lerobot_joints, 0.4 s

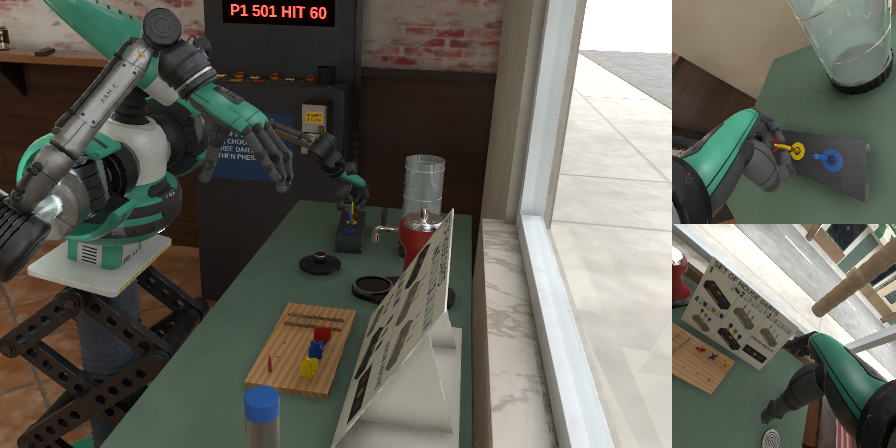R joints 111 79 -49 116 92 -106 36, 403 -327 406, 0 0 -100, 100 0 0, 96, tips 15 -12 123, 21 106 124, 4 106 125, -13 107 122, -28 104 102. L joints 105 90 -104 119 48 -77 78, 460 455 79, -7 6 -100, -72 -70 1, 6, tips 18 -32 106, 18 -62 108, 7 -44 74, -10 -40 66, -21 -39 59. Torso joints 197. Base. Camera 662 -1153 669, -14 92 -36, 99 16 2
{"right_j1.pos": 111.1, "right_j2.pos": 79.0, "right_j3.pos": -48.6, "right_j4.pos": 116.4, "right_j5.pos": 92.5, "right_j6.pos": -105.7, "right_j7.pos": 36.2, "right_grip.pos": 100, "right_thumb_x.pos": 15.0, "right_thumb_y.pos": -12.1, "right_thumb_z.pos": 123.1, "right_index_x.pos": 21.1, "right_index_y.pos": 105.7, "right_index_z.pos": 124.2, "right_middle_x.pos": 4.0, "right_middle_y.pos": 106.3, "right_middle_z.pos": 125.3, "right_ring_x.pos": -12.5, "right_ring_y.pos": 106.7, "right_ring_z.pos": 121.6, "right_little_x.pos": -28.1, "right_little_y.pos": 104.4, "right_little_z.pos": 102.2, "left_j1.pos": 104.8, "left_j2.pos": 90.3, "left_j3.pos": -103.8, "left_j4.pos": 118.9, "left_j5.pos": 48.2, "left_j6.pos": -77.4, "left_j7.pos": 78.4, "left_grip.pos": 6, "left_thumb_x.pos": 17.6, "left_thumb_y.pos": -32.1, "left_thumb_z.pos": 106.2, "left_index_x.pos": 18.0, "left_index_y.pos": -62.4, "left_index_z.pos": 108.3, "left_middle_x.pos": 6.6, "left_middle_y.pos": -43.8, "left_middle_z.pos": 74.5, "left_ring_x.pos": -10.1, "left_ring_y.pos": -39.8, "left_ring_z.pos": 65.8, "left_little_x.pos": -21.3, "left_little_y.pos": -39.4, "left_little_z.pos": 59.2, "t1.pos": 197.2, "forward.pos": 0.0, "left.pos": 0.0, "turn_left.pos": 0.0}

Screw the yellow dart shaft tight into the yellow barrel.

{"right_j1.pos": 110.9, "right_j2.pos": 79.1, "right_j3.pos": -48.7, "right_j4.pos": 116.7, "right_j5.pos": 92.5, "right_j6.pos": -105.5, "right_j7.pos": 36.3, "right_grip.pos": 100, "right_thumb_x.pos": 14.9, "right_thumb_y.pos": -12.0, "right_thumb_z.pos": 123.1, "right_index_x.pos": 21.1, "right_index_y.pos": 105.6, "right_index_z.pos": 124.3, "right_middle_x.pos": 3.9, "right_middle_y.pos": 106.3, "right_middle_z.pos": 125.3, "right_ring_x.pos": -12.6, "right_ring_y.pos": 106.7, "right_ring_z.pos": 121.6, "right_little_x.pos": -28.1, "right_little_y.pos": 104.3, "right_little_z.pos": 102.2, "left_j1.pos": 108.5, "left_j2.pos": 76.6, "left_j3.pos": -108.4, "left_j4.pos": 109.5, "left_j5.pos": 56.1, "left_j6.pos": -99.1, "left_j7.pos": 110.7, "left_grip.pos": 6, "left_thumb_x.pos": 17.6, "left_thumb_y.pos": -31.6, "left_thumb_z.pos": 106.9, "left_index_x.pos": 18.0, "left_index_y.pos": -62.4, "left_index_z.pos": 108.2, "left_middle_x.pos": 6.6, "left_middle_y.pos": -43.5, "left_middle_z.pos": 74.1, "left_ring_x.pos": -10.2, "left_ring_y.pos": -39.7, "left_ring_z.pos": 65.8, "left_little_x.pos": -21.7, "left_little_y.pos": -39.5, "left_little_z.pos": 58.4, "t1.pos": 198.2, "forward.pos": 0.1, "left.pos": 0.0, "turn_left.pos": 0.0}
